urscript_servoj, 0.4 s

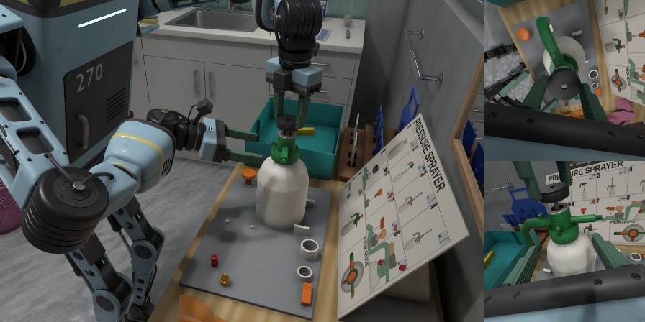R joints 74 30 -96 124 -18 -74 -92, 465 -9 216, 90 36 -26, 38 -93 0, 86. L joints 118 7 -106 69 -72 83 118, 535 20 287, 0 0 -100, 86 -51 -1, 51. Torso joints 491. Base. Camera 639 -708 651, -23 80 -55, 96 29 1
servoj([1.2927, 0.5201, -1.6821, 2.1635, -0.3216, -1.2957, -1.6031]) # right
rq_move(56) # right
servoj([2.0610, 0.1262, -1.8500, 1.2039, -1.2482, 1.4418, 2.0619]) # left
rq_move(137) # left
set_torso([0.491])
set_base([0.000, 0.000, 0.0000])

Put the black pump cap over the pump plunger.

servoj([1.2953, 0.5197, -1.6803, 2.1640, -0.3191, -1.2961, -1.6049]) # right
servoj([2.0473, 0.1285, -1.8556, 1.2147, -1.2605, 1.4259, 2.0705]) # left
rq_move(167) # left
